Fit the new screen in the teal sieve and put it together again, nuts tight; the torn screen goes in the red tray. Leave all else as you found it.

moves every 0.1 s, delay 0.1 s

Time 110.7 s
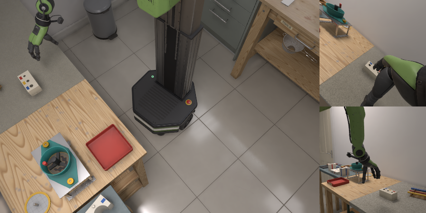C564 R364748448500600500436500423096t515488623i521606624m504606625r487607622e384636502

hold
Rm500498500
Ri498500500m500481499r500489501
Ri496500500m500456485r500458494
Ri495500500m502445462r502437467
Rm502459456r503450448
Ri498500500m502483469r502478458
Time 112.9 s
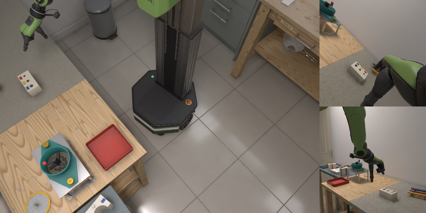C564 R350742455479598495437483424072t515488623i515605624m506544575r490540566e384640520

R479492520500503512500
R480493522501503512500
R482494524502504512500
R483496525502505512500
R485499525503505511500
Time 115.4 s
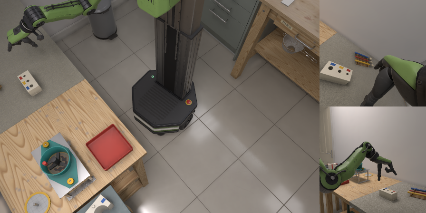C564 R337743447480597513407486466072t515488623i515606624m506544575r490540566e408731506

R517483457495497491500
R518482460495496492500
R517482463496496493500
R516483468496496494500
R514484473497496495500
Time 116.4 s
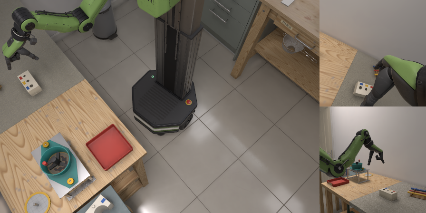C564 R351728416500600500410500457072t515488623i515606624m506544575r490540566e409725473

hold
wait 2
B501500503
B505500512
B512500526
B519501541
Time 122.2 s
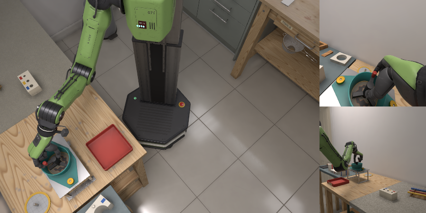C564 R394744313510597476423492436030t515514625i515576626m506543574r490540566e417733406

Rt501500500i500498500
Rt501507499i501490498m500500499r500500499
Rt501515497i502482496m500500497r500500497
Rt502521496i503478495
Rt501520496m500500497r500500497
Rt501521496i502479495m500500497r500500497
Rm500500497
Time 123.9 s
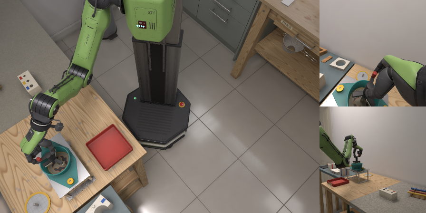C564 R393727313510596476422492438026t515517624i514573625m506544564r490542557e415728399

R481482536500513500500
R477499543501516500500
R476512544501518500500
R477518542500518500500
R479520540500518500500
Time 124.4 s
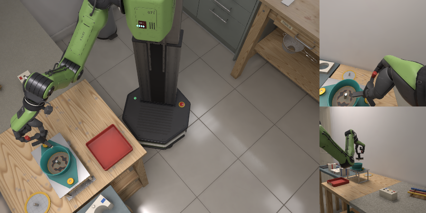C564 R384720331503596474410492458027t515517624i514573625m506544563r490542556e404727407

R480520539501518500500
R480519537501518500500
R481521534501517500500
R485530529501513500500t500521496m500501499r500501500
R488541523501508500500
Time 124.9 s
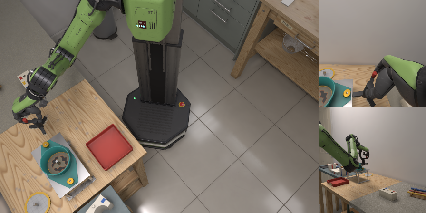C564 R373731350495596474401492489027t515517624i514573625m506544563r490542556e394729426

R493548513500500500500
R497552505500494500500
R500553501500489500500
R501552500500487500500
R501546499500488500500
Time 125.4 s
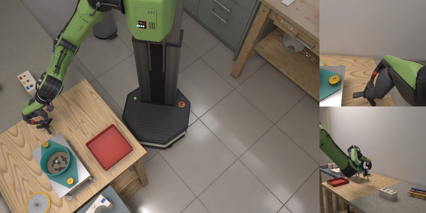C564 R370755357496597475401492487027t514517624i514573625m506545562r490543556e395733444

R500539499500490500500
R500527499499492500500
R501517500499495500500
R501507500
R501502500t502516498i503484497
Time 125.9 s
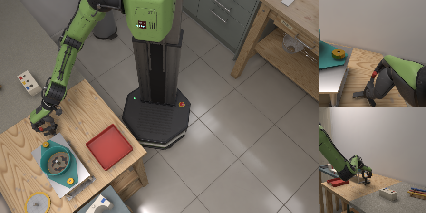C564 R370773356500597474405492471027t514517624i514573625m506545562r490543556e398735451

Rt500505499i501494499
Rt500499500i500501500
Rt499498500i499502500
Rt500497500i500503500
Rt500496500i500503500
Rt500494500i500507500m500499505r500498504
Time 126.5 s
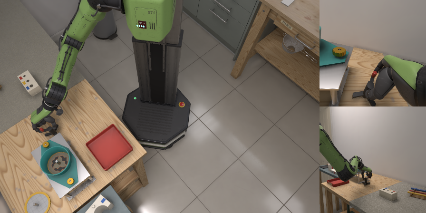C564 R370774356500597474405492471031t514514624i514576625m506545562r490543556e399735451

Rt501497500i500505500m500498507r500499505
Rt501500500m500499508r500499505
Rt501501500i501501500m500500506r500499505
Rm500500505r500499504
Rr500499504
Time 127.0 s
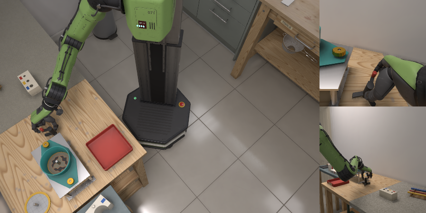C564 R370774357500597474405492471037t514511624i515582625m506544571r490542562e399735451

hold
hold
R500483499502504500500t500498500i500502500
R501467498503508500500
R506455491504506500500
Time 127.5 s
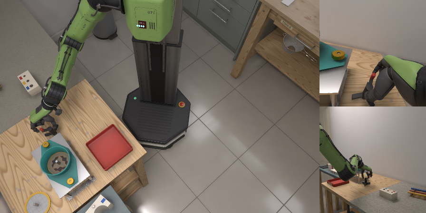C564 R370769356499597475404492475038t515510624i515583626m506543574r490541566e398735450

R512453483505501500500
R518458473505493500500
R522467467505486500500
R524473465505482500500
R524475465505481500500
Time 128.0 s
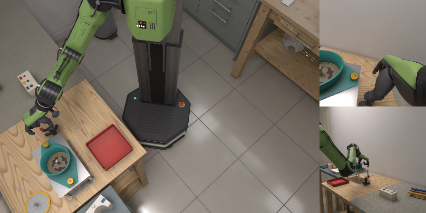C564 R378749345501599483406495465039t515509624i515584626m506543574r490541566e401735431

R523475466504481501500
R523477467504482501500
R523480467504482501500
R523484467503481501500
R524490467503481502500
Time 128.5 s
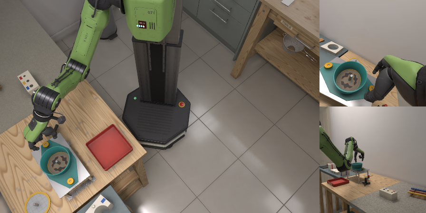C564 R390737328503600492423498436039t515509624i515584626m506543574r490541566e410732410

R524495467503481502500
R524498466503482502500
R525499465502482502500
R526500463502482502500
R527502462502482502500
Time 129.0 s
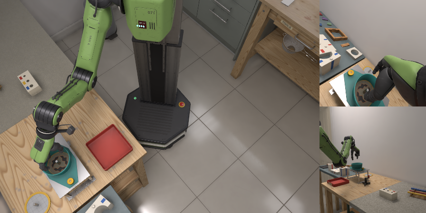C564 R402735310502600499449500414039t515509624i515584626m506543574r490541566e421727395

R525514465501485501500
R521529471499489501500
R513540483499494500500
R505543494
R500535500
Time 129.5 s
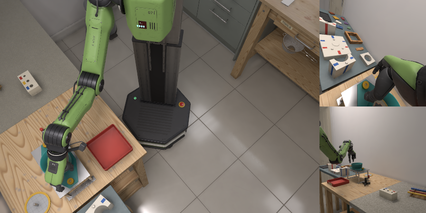C564 R412747296500600501468501405039t515509624i515584626m506543574r490541566e430723387

R500523501499500500500
R501511501
hold
hold
hold
hold
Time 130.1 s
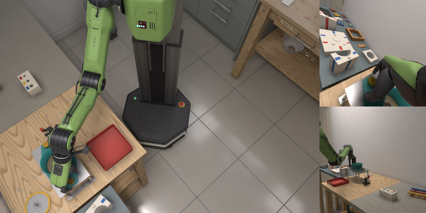C564 R412756296500600500468500405039t515509624i515584626m506543574r490541566e431726389

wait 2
R505500482500497500500
R509500467500495500500
R503499474500497500500
R492500492500501500500
R488499504500503500500
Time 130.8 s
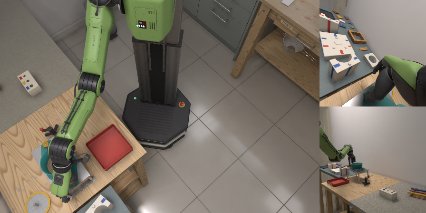C564 R414756287500600500472500404040t515509624i515584626m506543574r490541566e432718382

R488499507499503500500t498502500
R488500505499503500500t495502500
R488500503500503500500t492503500
R486500501500503500500t490506500
R484500499500503501500t491509500
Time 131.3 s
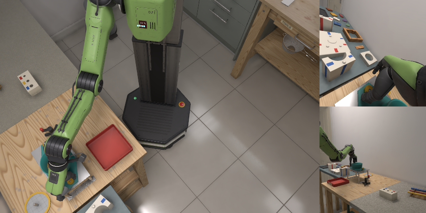C564 R409756290501600500467500406045t520503624i515584626m506543574r490541566e429719384

R485499492t493511500
R491499485t499506500
R503500483500498500500t503500500
R514500484500495500500t504497500
R522500491500494500500
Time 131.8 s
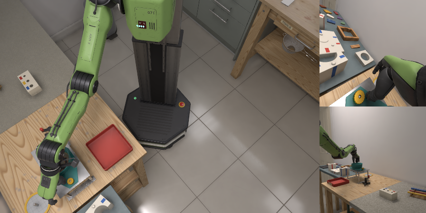C564 R404756285500600500465500406036t512512624i515584626m506543574r490541566e427713380

R524499499500494500500t503497500
R518500511t504495500
R508501520500500500500t504493500
R495502521500503500500t502492500
R485502516500505500500t498491500
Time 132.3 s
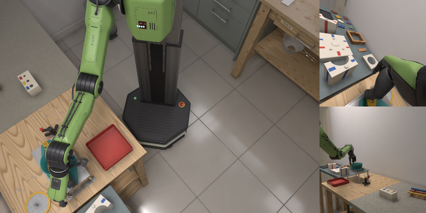C564 R413755285500600500472500404034t518514624i515584626m506543574r490541566e431716381

R481501508500505500500t496493500
R481501501500504500500t491497500
R484500493500503500500t491502500
R488499487t492507500
R499499483500498500500t496510500
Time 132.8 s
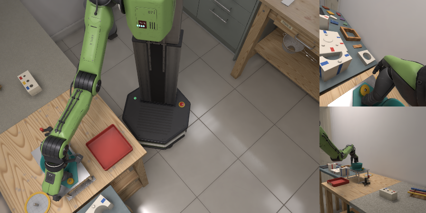C564 R406756289500600500465500406049t515499624i515584626m506543574r490541566e428717383

R510499482500496500500t500510501
R520500489500494500500t502507501
R523499498500495500500t506506501
R518501511500497500500t508501501
R507501521500500500500t508497500
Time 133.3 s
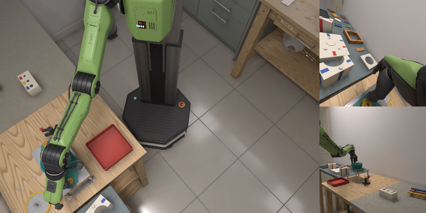C564 R410755282500600500472500404033t509515624i515584626m506543574r490541566e430711378

R494501521500503500500t505495500
R485501515500505500500t500491500
R481501508500505500500t496491500
R481502502500504500500t491493500
R482501495500503500500
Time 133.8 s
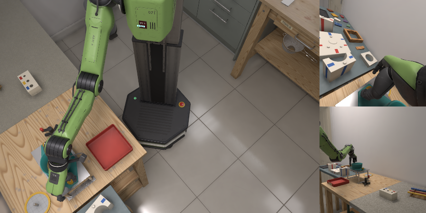C564 R410755289500600500467500405041t526507624i515584626m506543574r490541566e429719384

R486500487t487506500
R497499481500498500500t491511500
R510499480500495500500t496512500
R520499489500494501500t500508500
R523499499500495500500t503504500
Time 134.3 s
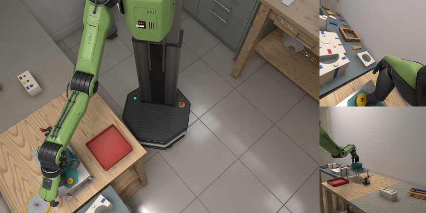C564 R406756283500600500468501405040t508509624i515584626m506543574r490541566e428711378

R517500512t506500500
R507501520500500500500t507496501
R495503521500503500500t505492501
R486503516500505500500t501488501
R480503510501505500500t496486501
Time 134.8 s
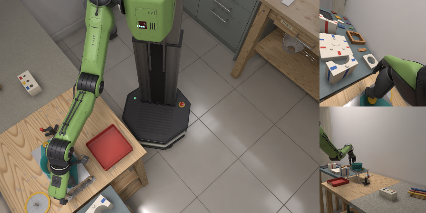C564 R413755287500600499471500404029t520520624i515584626m506543574r490541566e431718382

R479503504501504500500t490487500
R480502497500503501500t488490500
R483501490t487500500
R495500482500498500500t485508500
R510500479500495500500t491510499
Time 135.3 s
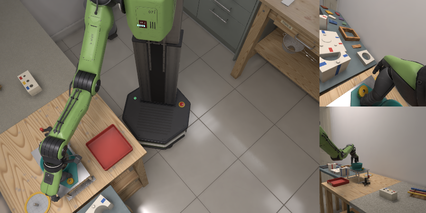C564 R404755288500600500465500406051t517498624i515584626m506543574r490541566e427716382

R522500487500494500500t496510500
R524499499499495500500t503508500
R517499511t509504501
R508501520500500500500t510497501
R496503521501503500500t509491502
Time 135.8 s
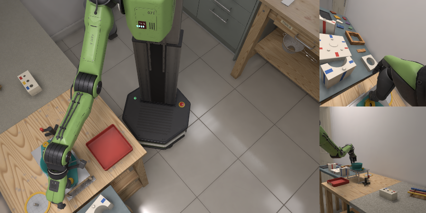C564 R412754283500600499472499404030t507519623i515584626m506543574r490541566e431714379

R486504518501505500500t505485502
R479504512501506500500t499483501
R479504507501505500500t492483500
R483503505t486484500
Rt482491500
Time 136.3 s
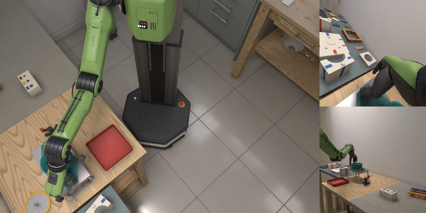C564 R409755288501600500466500406040t531509624i515584626m506543574r490541566e429718383

R494501501t486501500
R500501499t493505500
R503500499t499508501
Rt502508501
R501499500
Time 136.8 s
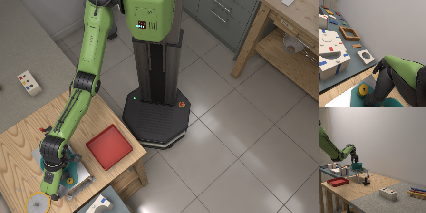C564 R406755289500600500465500406045t512503624i515584626m506543574r490541566e428718384

R501500500t503505500
R502500499t503505500
Rt504505500
Rt504505500
Rt505506500
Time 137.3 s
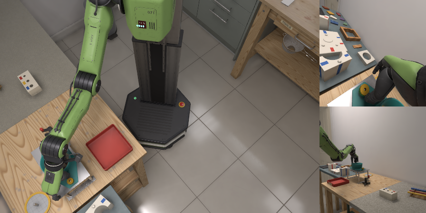C564 R406755290500600500465500406042t512507624i515584626m506543574r490541566e428718384

R500499498t506506500
R497499493t506507500
R495499487t507507500
R500499482499499500500
R509499480499497500500t509509500
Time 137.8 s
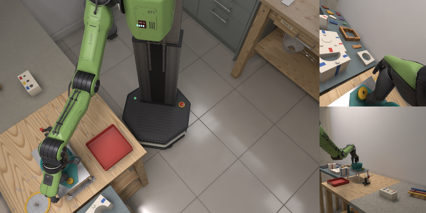C564 R405755287500600500466500406042t511507624i515584626m506543574r490541566e427716382

R519499487500495500500t510507500
R524500498500495500500t509501501
R517499510t498496501
R506499519t495495501
R494500519500503500500t495495500
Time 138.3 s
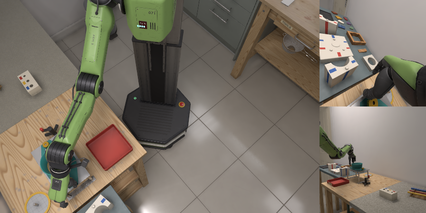C564 R414755285500600499473499404036t519513625i515584626m506543574r490541566e431714379

R487501513501505500500
R483501506501505500500t496497499
R481500501500504500500t492499499
R482500494500503500500t491503500
R486499486t491507500
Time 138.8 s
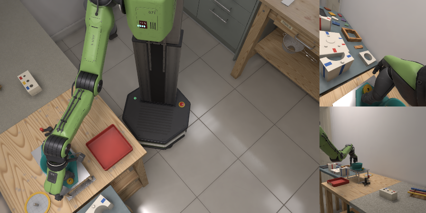C564 R407755290500600500465500406047t518502624i515584626m506543574r490541566e429719384

R498499480500498500500t495510500
R511499480500496500500t500509500
R520499488500494500500t502506500
R524499498499494500500t505502501
R518500510t506498501
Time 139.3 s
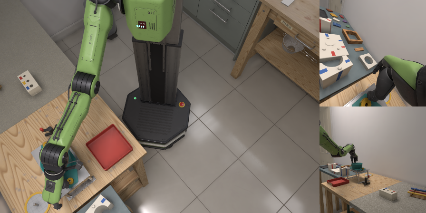C564 R410755282500600500471500404034t510515624i515584626m506543574r490541566e429711378

R508501519500500500500t505496501
R495501518500503500500t503495500
R487501514501504500500t500492500
R482501508501505500500t497492500
R481501504500505500500t492494500
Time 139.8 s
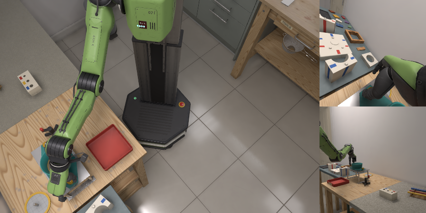C564 R411755289500600500469500405038t523510625i515584626m506543574r490541566e430719383

R484500507500504500500t490500500
R491500511500503500500t495500500i500497500
R508500514500499500500t500499500i500490500
R523498513500495500500t502504500i500496500
R521498508t502502500i500499500
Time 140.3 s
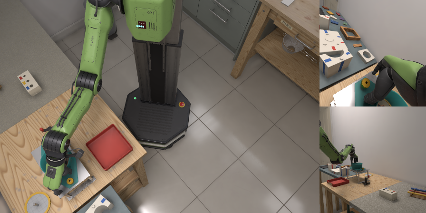C564 R408755294500600500465500406041t514504624i515578626m506543574r490541566e428723387

R508499503500498500500t501509500i500497500
Rt500511500
Rt500504500i500495500
Rt500504500i500494500
Rt500504500i500494500
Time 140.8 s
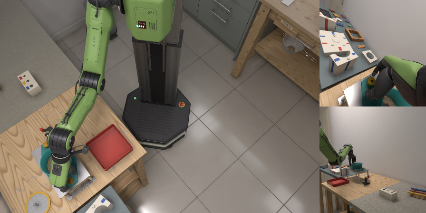C564 R412754296500600500468500405029t515514625i515574626m506543574r490541566e430725389

Rt500504500i500494500
Rt500505500i500494500
Rt500505500i500494500
Rt500505500i500494500
R501500500t500505500
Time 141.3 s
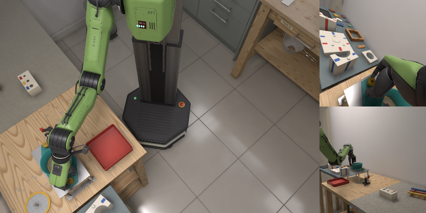C564 R412754296500600500468500405018t515521625i515566626m506543574r490541566e430725389

Rt500505500i500499499
Rt500505500
Rt500506500
Rt500506500
Rt500505500i499500500
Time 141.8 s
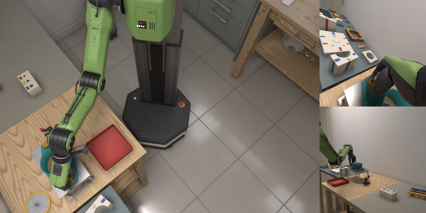C564 R412754296500600500468500405011t515528625i515565625m506544574r490541566e431725389

Rt500503499i500496499
Rt500507498i501491498m500500498r500500498
Rt500510496i502487496m500500497r500500497
Ri502488497m500500497
Rt501512497i502488497m500500497r500500497
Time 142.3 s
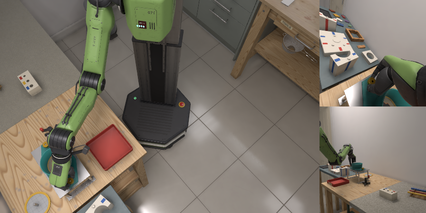C564 R412754296500600500468500405009t515530624i515564625m506544572r490541564e431725389

Rm500500497r500500497
Rm500500497
Rm500500497r500500497
hold
Rm500500497r500501497
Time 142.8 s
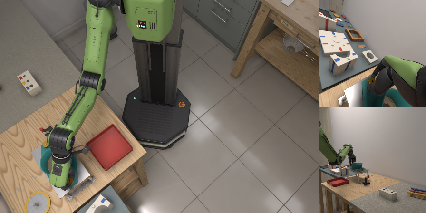C564 R412754296500600500468500405009t515530624i516564625m506544567r490541559e431725389

R499500500
R498500501t502511497m500500497r500501498
hold
hold
Rt500511497m500501499r500501499
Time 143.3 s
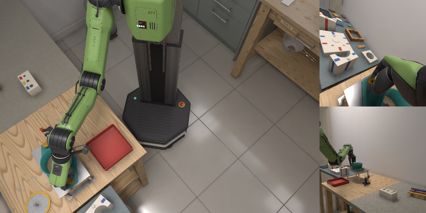C564 R412754296500600500468500405009t516530624i516564625m506544564r490542557e430725389

hold
R499499500
R499491500
R499481501500501500500
R499468501
R500460504500501500500
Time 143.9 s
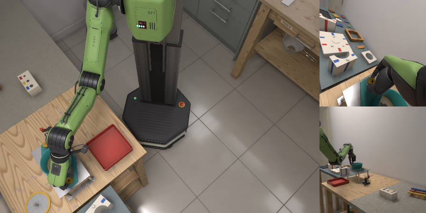C564 R411751296500600500468500405009t515530624i516564625m506545563r490543556e430724388

R501461517500502500500
R502470533500504500500
R502484546501505500500
R502494552501506500500
R502502554501506500500
